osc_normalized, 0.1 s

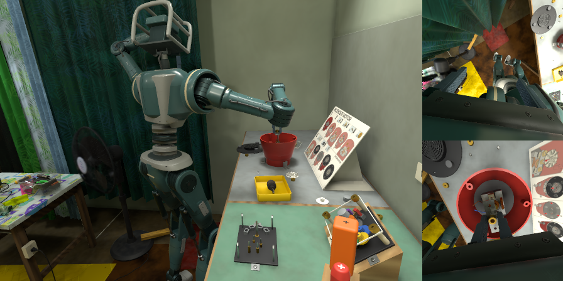R 439 -317 177, 0 0 -100, 56 -83 0, 22. L 247 252 523, 0 0 -100, 0 -100 0, 110. Base. Camera -627 -983 541, 64 70 -30, 72 -69 -8

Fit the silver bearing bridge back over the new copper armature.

[0.004, -0.003, -0.007, 0.000, 0.000, 0.000, 0.68, 0.000, 0.000, 0.000, 0.000, 0.000, 0.000, -1.00, 0.000, 0.000, 0.000]
